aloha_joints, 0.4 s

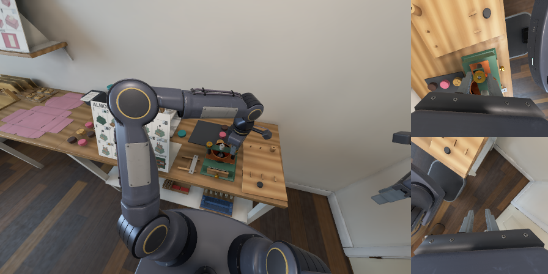R joints 4 -15 -14 98 -23 89 -59, 272 -409 281, 0 0 -100, 64 -77 0, 26. L joints -19 37 29 90 -34 76 -51, 414 -23 170, 1 2 -100, -94 35 0, 35. Torso joints 497. Base. Camera 47 18 657, 63 16 -76, 24 -97 0
[-0.326, 0.653, 0.514, 1.563, -0.586, 1.326, -0.896, 0.32, 0.066, -0.255, -0.244, 1.716, -0.395, 1.561, -1.023, 0.24, 0.497, 0.000, 0.000, 0.000]

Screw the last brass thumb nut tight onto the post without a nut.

[-0.455, 0.623, 0.307, 1.549, -0.457, 1.288, -0.051, 0.32, 0.065, -0.254, -0.244, 1.716, -0.394, 1.561, -1.023, 0.24, 0.497, 0.000, 0.000, 0.000]
